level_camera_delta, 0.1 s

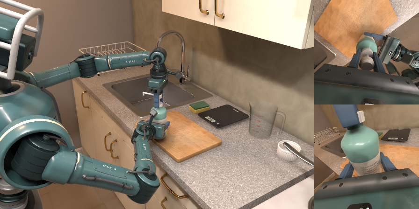R 2 682 1179, 35 21 91, 93 0 -36, 70. L 0 582 1173, -1 100 0, -35 0 -94, 34. Camera 781, 0 45 89, 100 1 0

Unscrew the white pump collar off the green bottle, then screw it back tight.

R499499499500500500494 L499499500501445500466
